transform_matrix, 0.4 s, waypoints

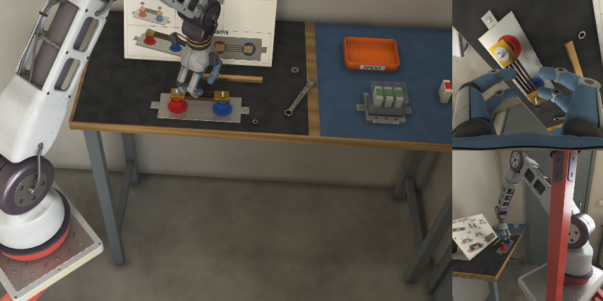R 809 118 924, 0 0 -100, 95 30 0, 32, tips 18 -24 131, 18 24 131, -18 24 130, -18 -24 130. Base. Camera 115 -784 2095, 41 46 -78, 77 -63 3
matrix: -0.297 0.955 -0.004 0.809 0.955 0.297 -0.001 0.118 0.000 -0.004 -1.000 0.924; gripper: 0.032; thumb: 0.018 -0.024 0.131; index: 0.018 0.024 0.131; middle: -0.018 0.024 0.130; ring: -0.018 -0.024 0.130
base: 0.000 0.000 0.000

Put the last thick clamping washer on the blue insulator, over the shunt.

matrix: 0.529 0.849 0.002 0.882 0.849 -0.529 0.001 0.088 0.002 0.001 -1.000 0.930; ring: -0.018 -0.023 0.130
